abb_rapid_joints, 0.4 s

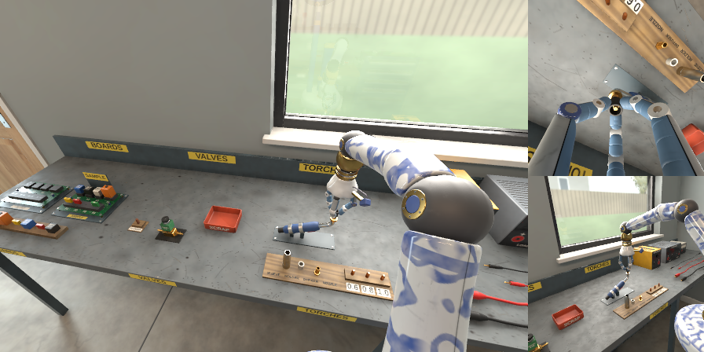R joints 13 35 24 78 -14 71 -84, 587 21 163, -1 1 -100, -10 100 1, 15, tips 0 -17 146, 14 7 146, -13 8 146. Torso joints 472. Base. Camera 26 166 711, 78 14 -60, 17 -99 0
MoveAbsJ [13.1,34.7,23.7,77.9,-13.6,70.6,-84.2], vmax, fine, tool0;
g_MoveTo 15.5;
Set_thumb [0.0,-16.5,146.1];
Set_index [13.7,7.1,146.2];
Set_middle [-13.2,7.5,146.1];
Set_torso [472.1];
Set_base [0.0,0.0,0.0];

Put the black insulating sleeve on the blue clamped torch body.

MoveAbsJ [13.0,35.2,23.6,79.0,-13.8,69.0,-84.0], vmax, fine, tool0;
g_MoveTo 1.1;
Set_thumb [0.0,-8.1,142.3];
Set_index [4.3,0.8,141.2];
Set_middle [-4.1,1.0,141.2];
Set_base [-0.1,0.0,0.0];
